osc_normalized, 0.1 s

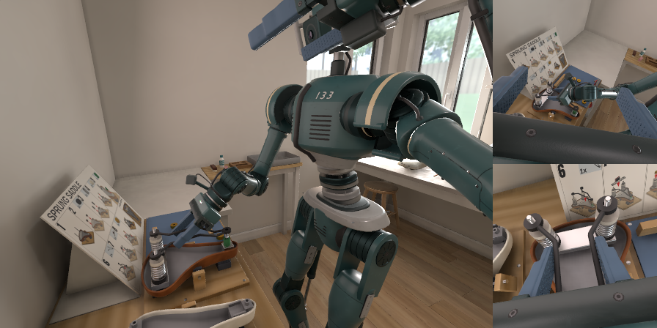R 509 -13 131, 77 -1 -63, 0 -100 1, 49. L 348 245 549, 37 -87 -32, -92 -38 -3, 110. Base. Camera 538 553 480, -36 -89 -28, -92 38 -2

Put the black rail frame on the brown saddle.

[-0.002, -0.001, -0.003, 0.000, 0.000, 0.000, 0.31, 0.000, 0.000, 0.000, 0.000, 0.000, 0.000, -1.00, 0.000, 0.000, 0.000]
